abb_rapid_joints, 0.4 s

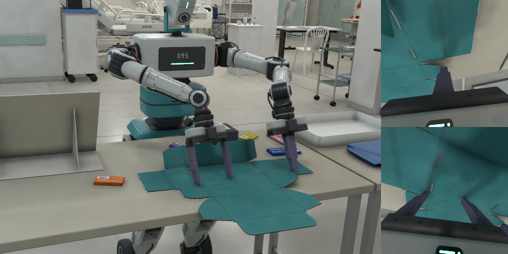R joints 95 15 -112 69 -97 56 -128, 650 -74 18, 40 6 -91, -14 99 0, 112. L joints 86 20 -92 54 -107 67 -146, 709 192 41, 41 4 -91, 4 100 6, 0. Torso joints 296. Base. Camera 1892 -666 607, -89 36 -29, 37 93 3
T_ROB_R: MoveAbsJ [95.0,14.5,-112.4,68.7,-96.7,56.0,-127.9], vmax, fine, tool0;
T_ROB_R: g_MoveTo 112.0;
T_ROB_L: MoveAbsJ [86.1,20.3,-91.8,53.8,-107.4,67.1,-145.7], vmax, fine, tool0;
T_ROB_L: g_MoveTo 0.0;
Set_torso [295.6];
Set_base [0.0,0.0,0.0];

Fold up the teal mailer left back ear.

T_ROB_R: MoveAbsJ [92.2,14.0,-112.8,66.4,-95.4,55.1,-131.0], vmax, fine, tool0;
T_ROB_R: g_MoveTo 112.2;
T_ROB_L: MoveAbsJ [87.1,17.5,-88.1,50.6,-102.7,67.4,-146.9], vmax, fine, tool0;
Set_torso [294.1];
Set_base [0.1,0.0,0.0];
